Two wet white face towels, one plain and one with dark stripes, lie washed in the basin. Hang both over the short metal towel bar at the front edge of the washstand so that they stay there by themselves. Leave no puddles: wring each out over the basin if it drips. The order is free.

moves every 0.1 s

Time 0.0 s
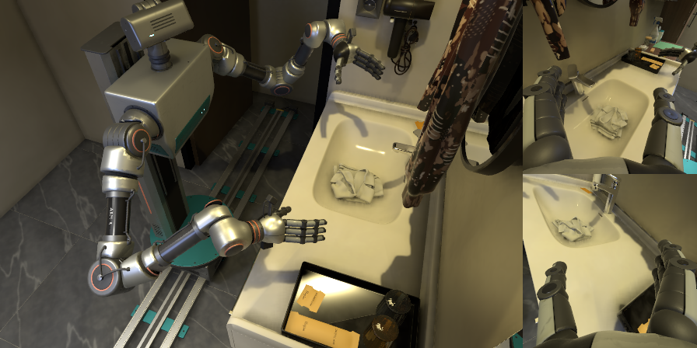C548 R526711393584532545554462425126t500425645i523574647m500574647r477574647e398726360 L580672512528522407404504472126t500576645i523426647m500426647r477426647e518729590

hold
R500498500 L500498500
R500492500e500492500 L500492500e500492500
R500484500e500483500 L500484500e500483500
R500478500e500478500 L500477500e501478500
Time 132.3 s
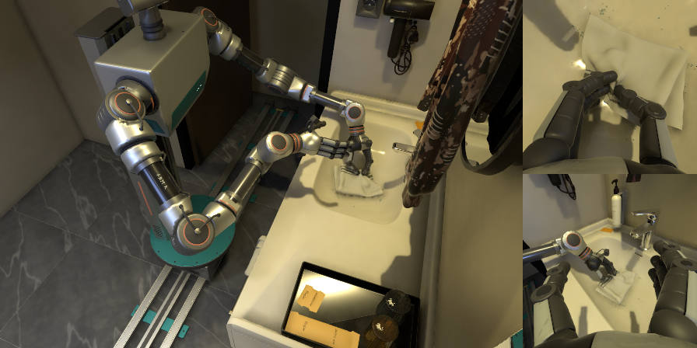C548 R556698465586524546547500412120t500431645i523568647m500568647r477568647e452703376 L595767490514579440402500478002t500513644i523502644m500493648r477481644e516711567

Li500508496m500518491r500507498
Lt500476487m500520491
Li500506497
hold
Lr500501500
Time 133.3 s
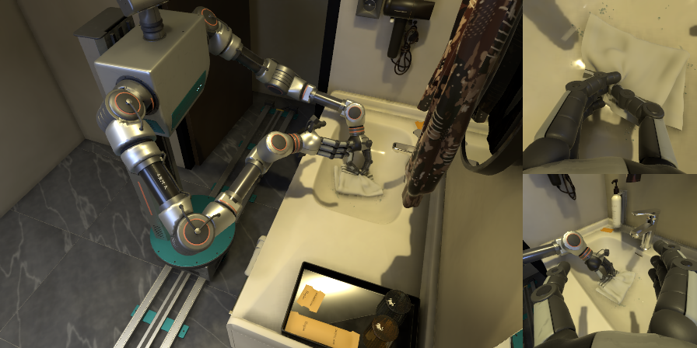C548 R556698465586524546547500412120t500431645i523568647m500568647r477568647e452703376 L595767490513579440402500478001t500510644i523505642m500491648r477488643e516711567

Lr500501500
Lt500476486i500506497m500522490
hold
hold
hold
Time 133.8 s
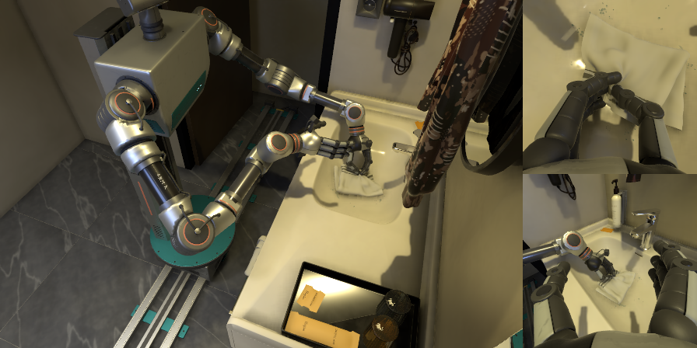C548 R556698465586524546547500412120t500431645i523568647m500568647r477568647e452703376 L595767490513579440402500478001t500510644i523506642m500491648r477489643e516711567

hold
hold
hold
hold
hold
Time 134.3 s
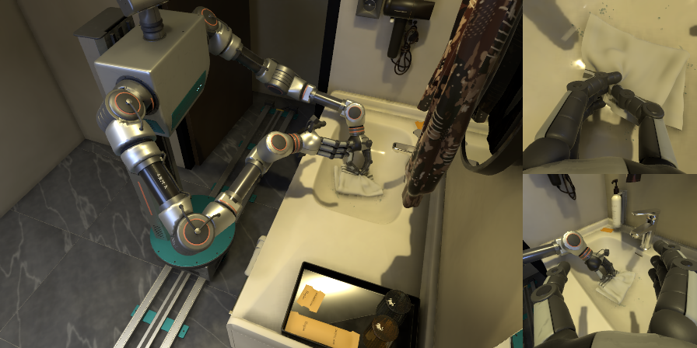C548 R556698465586524546547500412120t500431645i523568647m500568647r477568647e452703376 L595767490513579440402500478001t500510644i523506642m500491648r477489643e516711567

L500498499
L500494499
L500490499499500500500
L499485499499499500500t500478488i500502499m500522491
L498481499499499499500t500484492i500498502m500519493r500497501e498502507
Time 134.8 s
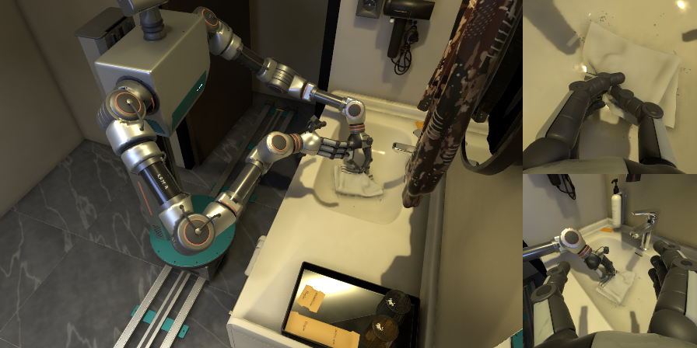C548 R556698465586524546547500412120t500431645i523568647m500568647r477568647e452703376 L595763490514578440403500478001t500509643i523511640m500490649r477489643e516711569

L498477498498499499500t500490496i500494504m500516495r500494502
L498473498498499500500i500495503m500517494
L498469498498499500500
L497464498497498500500m500517493r500499500
L496459497496498499500t500489495
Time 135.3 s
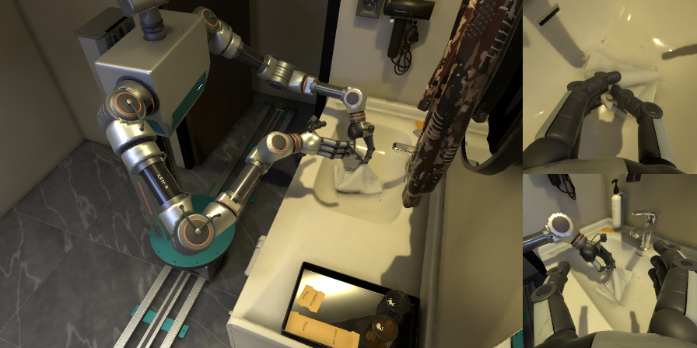C548 R556698465586524546547500412120t500431645i523568647m500568647r477568647e452703376 L593747489517576437403500475001t500509644i523505644m500490650r477483645e517710574

L497457498496498499500t500488495i500501500m500518493r500501500
L497456497496498499500t500485493i500502499m500519492r500502500e504494505
L497455497496498499500t500483491i500504498m500521491r500504499e504494504
L496454497495499499500t500480489i500505497m500523490r500505498e505492504
L496452497495499499500t500478487i500505497m500524489r500506498e506490504
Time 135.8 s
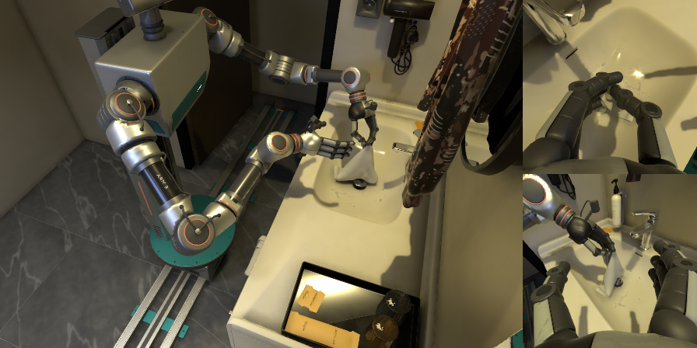C548 R556698465586524546547500412120t500431645i523568647m500568647r477568647e452703376 L592722487521570432404501471001t500508644i523509642m500489650r477486644e519706578

L496450497495498499500t500476485i500505497m500526488r500505498e508488502
L497450497495498499500t500477486i500503499r500504499e508488501
L497449497495498498500
L496449497495498498500
L496449497494498498500
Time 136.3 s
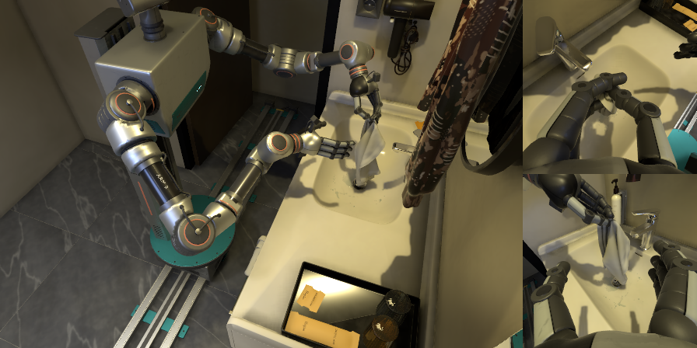C548 R556698465586524546547500412120t500431645i523568647m500568647r477568647e452703376 L590694485527563427406501466000t500505643i523513640m500488651r477490643e524699579

L497449497494498498500
L497450497495498499500e509484493
L496454497495498499500
L497458497495498498500
L497464498496498498500
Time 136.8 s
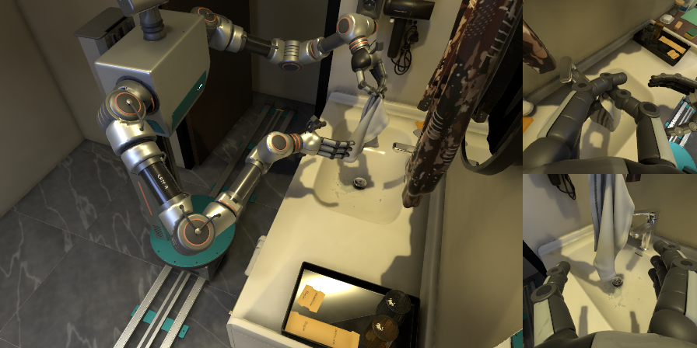C548 R556698465586524546547500412120t500431645i523568647m500568647r477568647e452703376 L588668484532555423407501462000t500505643i523513640m500488651r477490643e529690577

L498468498497499499500
L498474498497499499500
L499479499
L499484500498500500500
L499488500498500500500
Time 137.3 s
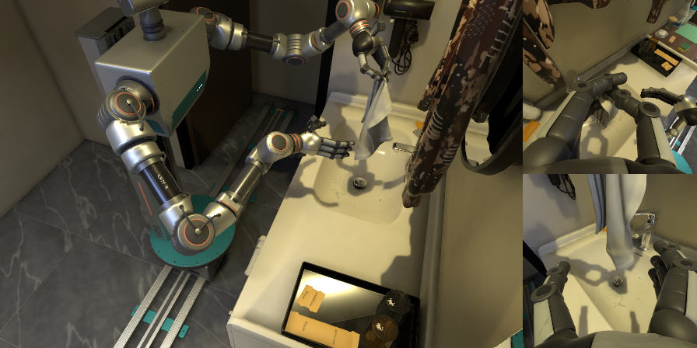C548 R556698465586524546547500412120t500431645i523568647m500568647r477568647e452703376 L587654483534551421408500461000t500505643i523513640m500488651r477490643e531683575

Le501500496
L500498499
hold
hold
hold
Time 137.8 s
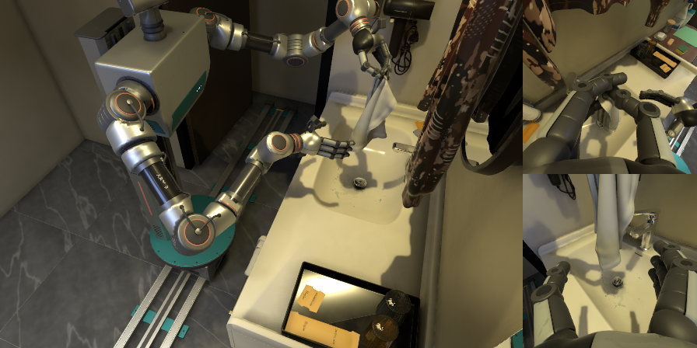C548 R556698465586524546547500412120t500431645i523568647m500568647r477568647e452703376 L587653482534550420408500461000t500505643i523513640m500488651r477490643e532683574

hold
hold
hold
hold
hold
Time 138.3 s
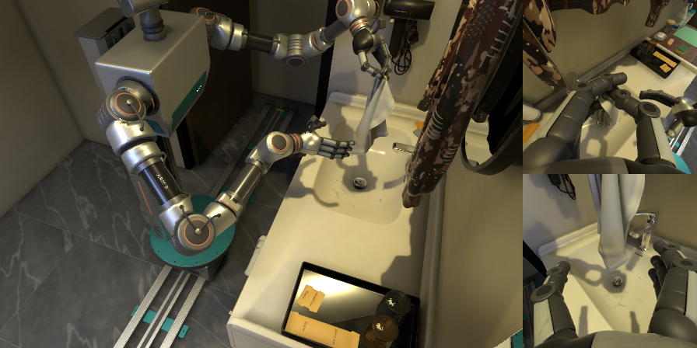C548 R556698465586524546547500412120t500431645i523568647m500568647r477568647e452703376 L587653482534550420408500461000t500505643i523513640m500488651r477490643e531683574

hold
hold
hold
hold
hold
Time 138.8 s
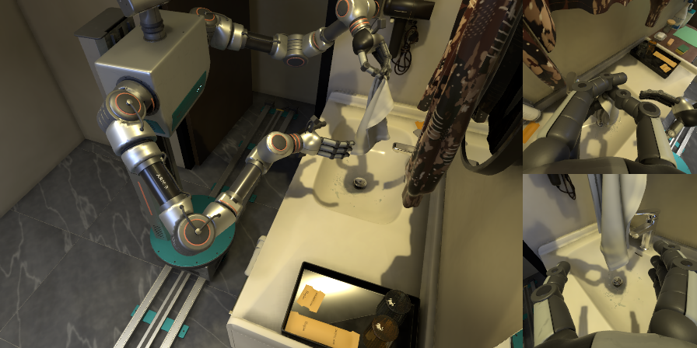C548 R556698465586524546547500412120t500431645i523568647m500568647r477568647e452703376 L587653483534550420408500461000t500505643i523513640m500488651r477490643e531683574

hold
hold
hold
hold
hold
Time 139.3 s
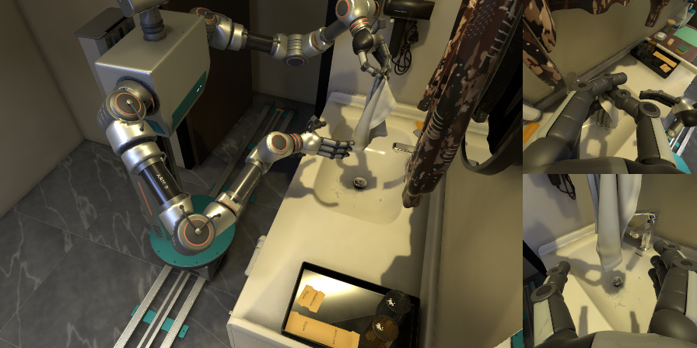C548 R556698465586524546547500412120t500431645i523568647m500568647r477568647e452703376 L587653483534550420408500461000t500505643i523513640m500488651r477490643e531683574

hold
hold
hold
hold
hold
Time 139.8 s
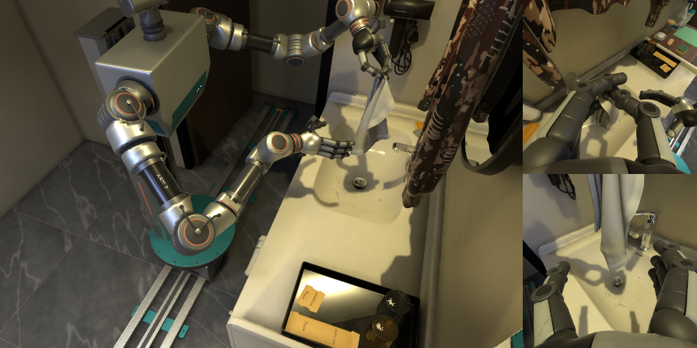C548 R556698465586524546547500412120t500431645i523568647m500568647r477568647e452703376 L587653483534550420408500461000t500505643i523513640m500488651r477490643e531683574

hold
hold
hold
hold
hold
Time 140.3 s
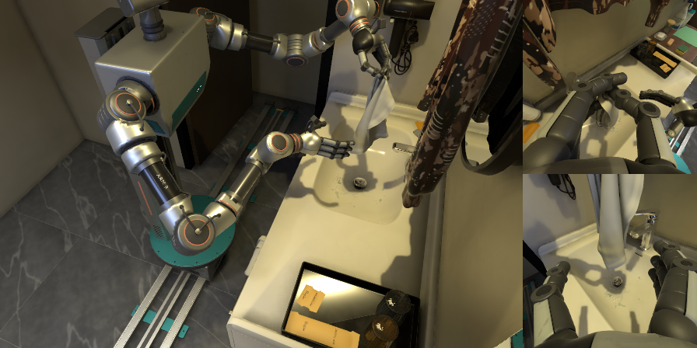C548 R556698465586524546547500412120t500431645i523568647m500568647r477568647e452703376 L587653483534550420408500461000t500505643i523513640m500488651r477490643e531683574

hold
hold
hold
hold
hold
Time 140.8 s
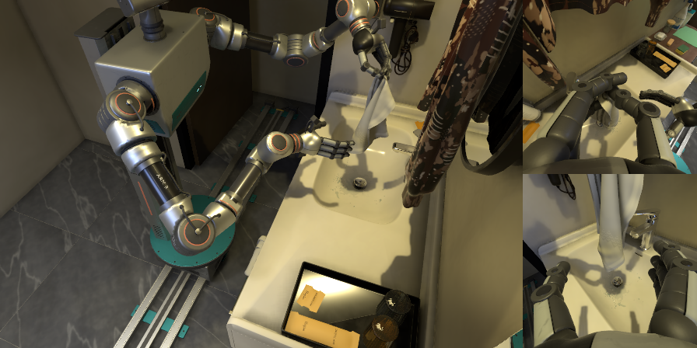C548 R556698465586524546547500412120t500431645i523568647m500568647r477568647e452703376 L587653483534550420408500461000t500505643i523513640m500488651r477490643e531683574

hold
hold
hold
hold
hold
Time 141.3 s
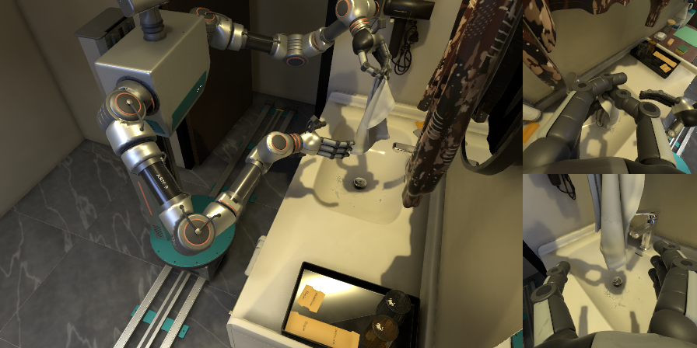C548 R556698465586524546547500412120t500431645i523568647m500568647r477568647e452703376 L587653483534550420408500461000t500505643i523513640m500488651r477490643e531683574

hold
hold
hold
hold
hold
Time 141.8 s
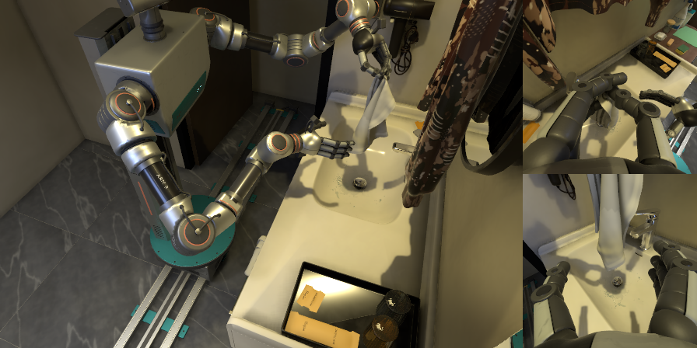C548 R556698465586524546547500412120t500431645i523568647m500568647r477568647e452703376 L587653483534550420408500461000t500505643i523513640m500488651r477490643e531683574

hold
hold
hold
hold
hold
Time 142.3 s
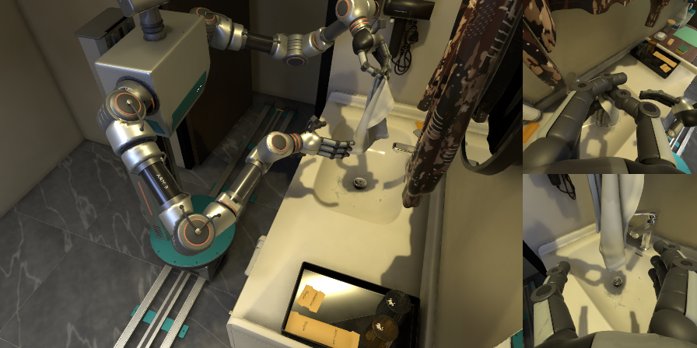C548 R556698465586524546547500412120t500431645i523568647m500568647r477568647e452703376 L587653483534550420408500461000t500505643i523513640m500488651r477490643e531683574

hold
hold
hold
hold
hold
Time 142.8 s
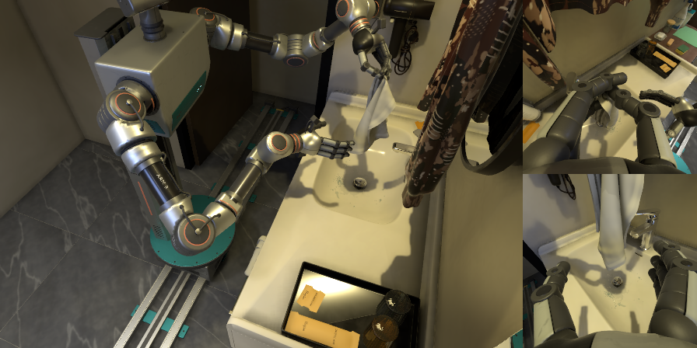C548 R556698465586524546547500412120t500431645i523568647m500568647r477568647e452703376 L587653483534550420408500461000t500505643i523513640m500488651r477490643e531683574

hold
hold
hold
hold
hold
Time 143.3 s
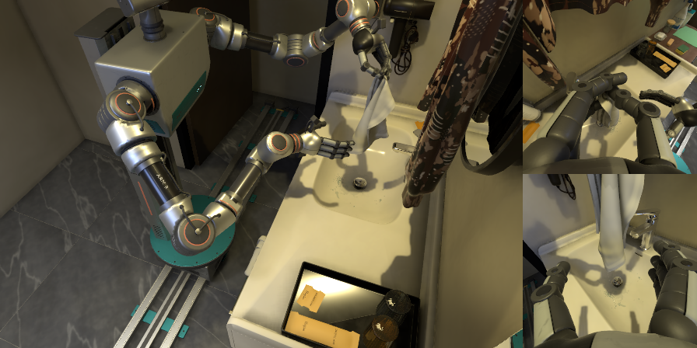C548 R556698465586524546547500412120t500431645i523568647m500568647r477568647e452703376 L587653483534550420408500461000t500505643i523513640m500488651r477490643e531683574

hold
hold
hold
hold
hold
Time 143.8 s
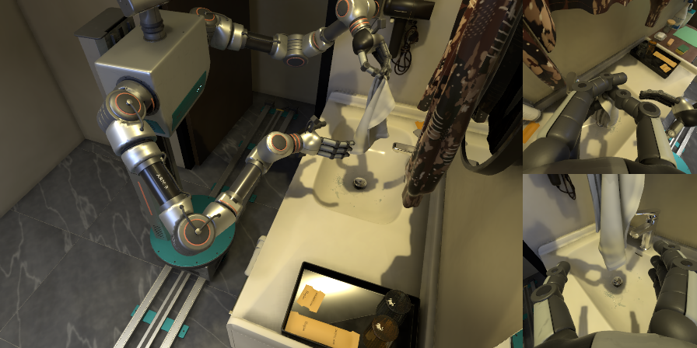C548 R556698465586524546547500412120t500431645i523568647m500568647r477568647e452703376 L587653483534550420408500461000t500505643i523513640m500488651r477490643e531683574

hold
hold
hold
hold
hold
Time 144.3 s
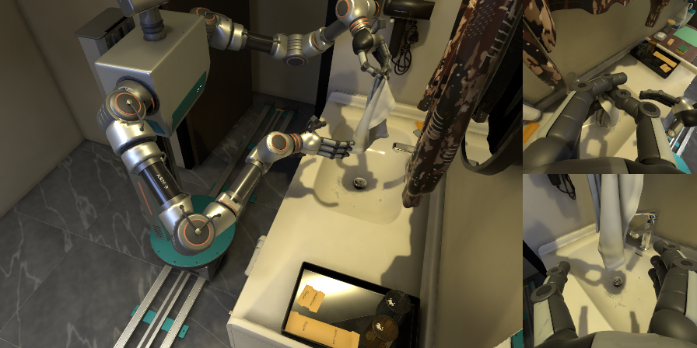C548 R556698465586524546547500412120t500431645i523568647m500568647r477568647e452703376 L587653483534550420408500461000t500505643i523513640m500488651r477490643e531683574

hold
hold
hold
hold
hold
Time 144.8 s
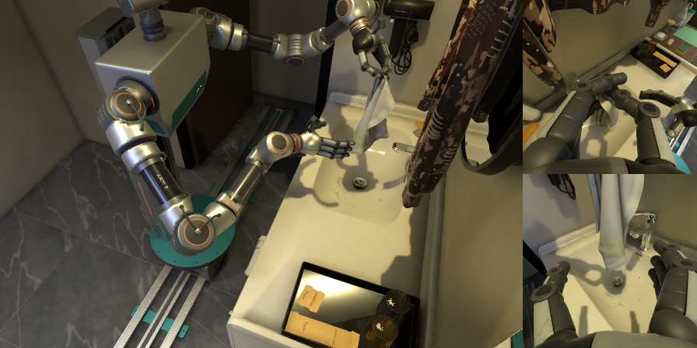C548 R556698465586524546547500412120t500431645i523568647m500568647r477568647e452703376 L587653483534550420408500461000t500505643i523513640m500488651r477490643e531683574

hold
hold
hold
hold
hold
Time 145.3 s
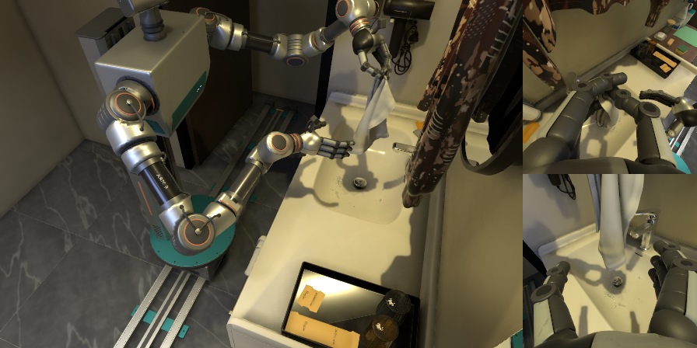C548 R556698465586524546547500412120t500431645i523568647m500568647r477568647e452703376 L587653483534550420408500461000t500505643i523513640m500488651r477490643e531683574

hold
hold
R515501505500499499500t500498500i500502500m500502500r500502500
R530502511501498498500t500496500i500504500m500504500r500504500
R535503513501498499500 L501500501
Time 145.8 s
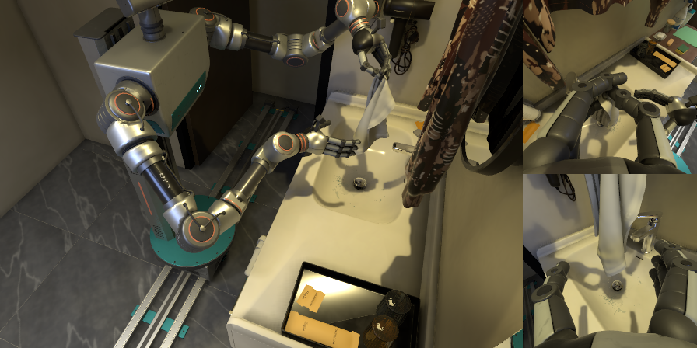C548 R560698466585523547548500412122t500430645i523569647m500569647r477569647e456703380 L587652482534550420408500461000t500505643i523513640m500488651r477490643e531683574

R535503513501498499500i500502500
R533504514e521498521
R531505515500500499500e521498523
R530505516500500499500e520499525
R530507517t500503500i500497500m500498500r500498500e519500527
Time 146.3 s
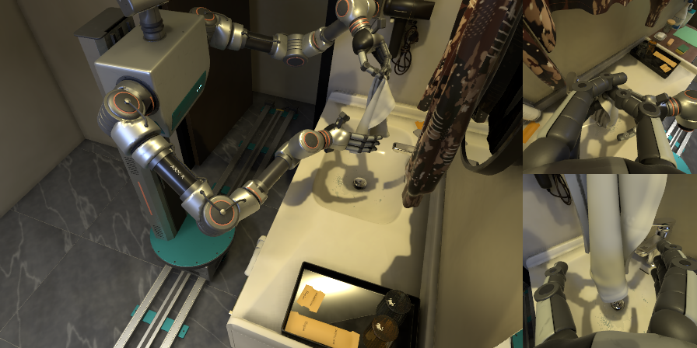C548 R579700474584521549550500414126t500427645i523572647m500572647r477572647e468702392 L587653483534550420408500461000t500505643i523513640m500488651r477490643e531683574

R530507518t500505500i500495500m500496500r500495500e520499529
R528507517t500505500i500495500m500496500
R517504510t500504500i500495500m500496500r500496500
R505501503t500503500i500495500m500496500r500496500
Rt500503500i500495500r500496500
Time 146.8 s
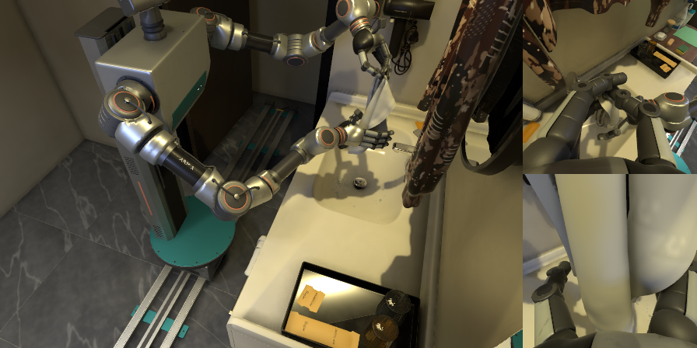C548 R592703482584521549551500414115t500433645i523564647m500566647r477565647e475702403 L587653483534550420408500461000t500505643i523513640m500488651r477490643e531683574

Ri500496500m500497500r500496500
Rt500503500i500496500m500497500r500496500
Rt500503500i500496500m500497500r500496500
Rt500503500i500495500m500497500r500496500
Rt500503500i500495500m500497500r500496500
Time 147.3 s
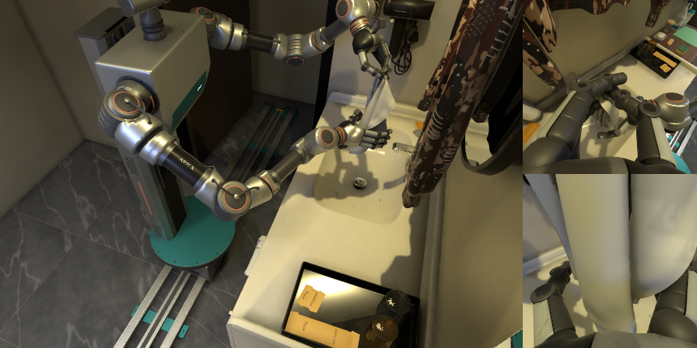C548 R592703482584521549550500414106t500437645i523558647m500561647r477559647e475702403 L587653483534550420408500461000t500505643i523513640m500488651r477490643e531683574

Rt500503500i500495500m500497500r500496500
Rt500503500i500495500m500497500r500496500
Rt500504500i500495500m500497500r500496500
Ri500495500m500497500r500496500
Rt500504500i500495500m500497500r500496500
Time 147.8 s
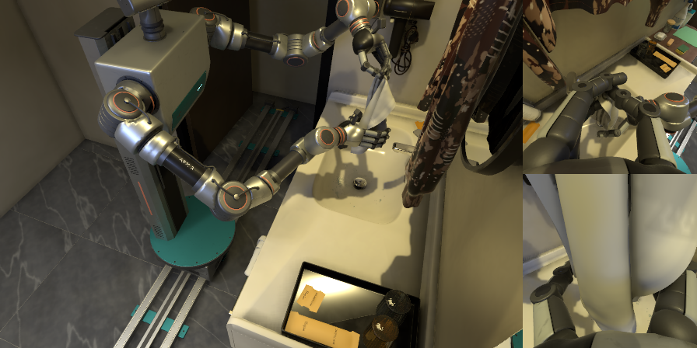C548 R592703482584521549550500414098t500441645i523550647m500557647r477553647e475702403 L587653483534550420408500461000t500505643i523513640m500488651r477490643e531683574

Rt500504500i500495500m500497500r500496500
Rt500504500i500495500m500497500r500496500
Rt500504500i500495500m500496500r500496500
Rt500504500i500495500r500496500
Rt500504500i500495500m500496500r500496500
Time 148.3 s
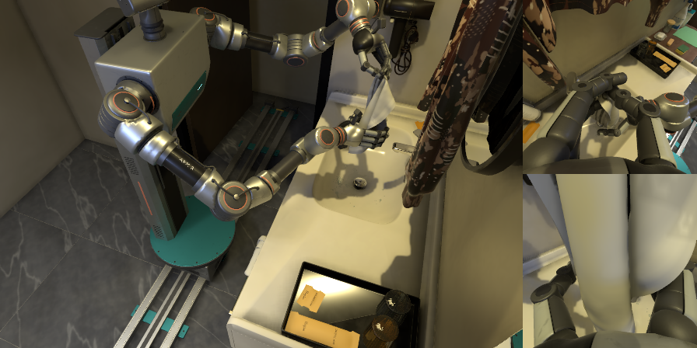C548 R592703482584521549550500414089t500446645i523544647m500553647r477548647e475702403 L587653483534550420408500461000t500505643i523513640m500488651r477490643e531683574

Rt500504500i500495500m500496500r500496500
Rt500504500i500495500r500495500
Rt500505500i500495500m500496500r500495500
Ri500495500m500496500r500495500
Rt500504500i500495500m500496500r500495500
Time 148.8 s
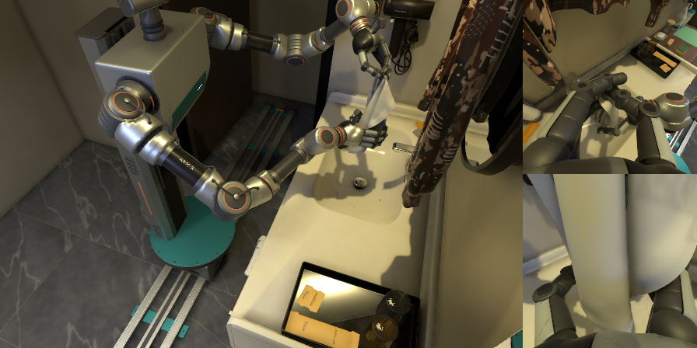C548 R592703482584521549550500414078t500452645i523536647m500547647r477541647e475702403 L587653483534550420408500461000t500505643i523513640m500488651r477490643e531683574

Rt500504500i500495500m500496500r500495500
Rt500504500i500495500m500496500r500495500
Rt500504500i500495500m500496500r500495500
Rt500504500i500495500m500496500r500495500
Rt500504500i500495500m500495500r500495500
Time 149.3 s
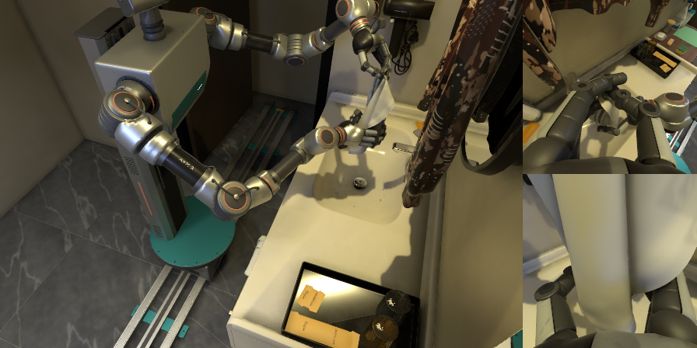C548 R592703482584521549550500414067t500457645i523529647m500541647r477534647e475702403 L587653483534550420408500461000t500505643i523513640m500488651r477490643e531683574

Rt500504500i500495500m500495500r500495500
Rt500505500i500495500m500495500r500495500
Rt500505500i500495500m500495500r500494500
Rt500505500i500495500m500495500r500494500
Rt500505500i500495500m500494500r500494500
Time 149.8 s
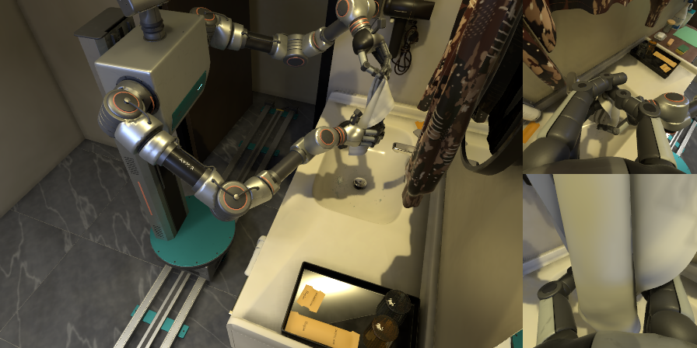C548 R592703482584521549550500414054t500462645i523522647m500534647r477527647e475702403 L587653483534550420408500461000t500505643i523513640m500488651r477490643e531683574

Rt500506500i500495500m500494500r500494500
Rt500506500i500495500m500494500r500494500
Rt500506500i500495500m500494500r500494500
Rt500506500i500495500m500494500r500494500
Rt500506500i500495500m500494500r500494500
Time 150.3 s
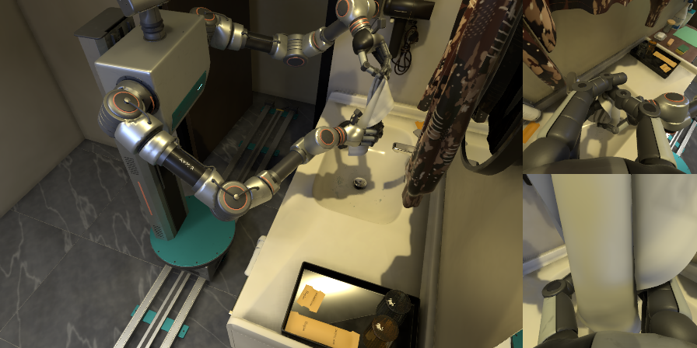C548 R592703482584521549550500414038t500470646i523515647m500526647r477518647e475702403 L587653483534550420408500461000t500505643i523513640m500488651r477490643e531683574

Rt500506500i500494500m500494500r500494500
Rt500506500i500494500m500494500r500494500
Rt500506500i500494500m500494500r500494500
Rt500506500i500494500m500494500r500494500
Rt500506499i500494499m500494499r500494499
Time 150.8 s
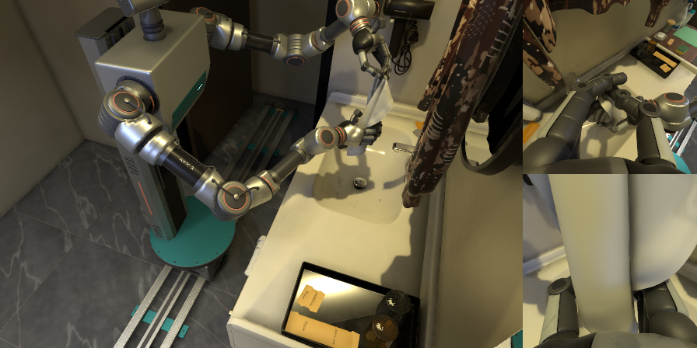C548 R592703482584521549550500414022t500478646i523507647m500517647r477510647e475702403 L587653483534550420408500461000t500505643i523513640m500488651r477490643e531683574

Rt500506499i500494499m500494499r500494499
Rt500506500i500494500m500494500r500494500
Rt500505500i500496500m500495500r500495500
Rt500505500m500495500r500495500
Rt500506500m500494500
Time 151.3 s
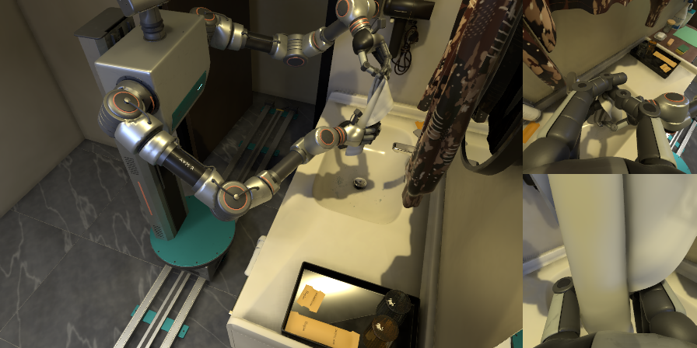C548 R592703482584521549550500414008t500484645i523501647m500510647r477502647e475702403 L587653483534550420408500461000t500505643i523513640m500488651r477490643e531683574

Rt500506500
Rt500507499m500494499
Rt500502499m500492499
Rt500504498m500496498
Rt500513494i500494497m500492496r500495497
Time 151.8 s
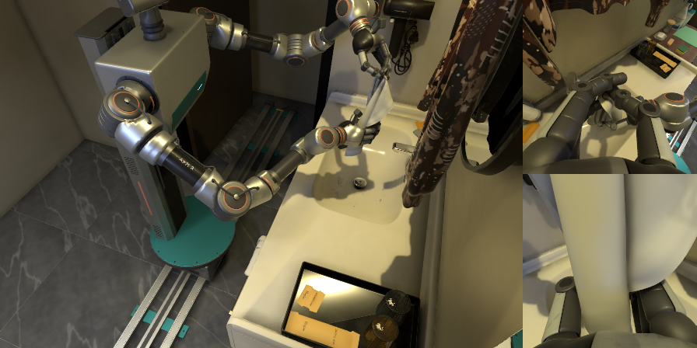C548 R592703482584521549550500414005t500485647i523501647m500508648r477500647e475702403 L587653483534550420408500461000t500505643i523513640m500488651r477490643e531683574

Rt500524489i500489495m500487494r500490495
Rt500531483i500485492m500483492r500486493
Rr500489494
Rt500527484m500481491
hold
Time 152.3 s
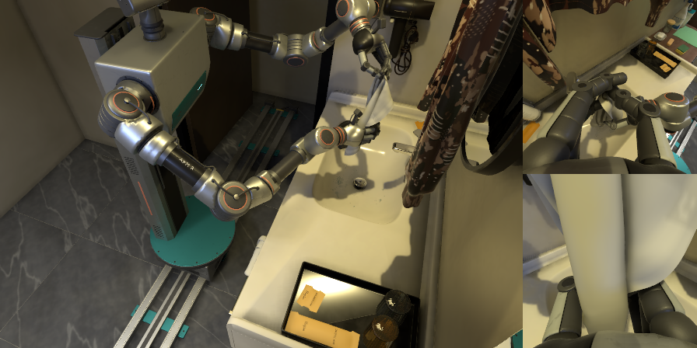C548 R592703482584521549550500414002t500491645i523496645m500511648r477490642e475702403 L587653483534550420408500461000t500505643i523513640m500488651r477490643e531683574

hold
Rr500497498
hold
hold
hold
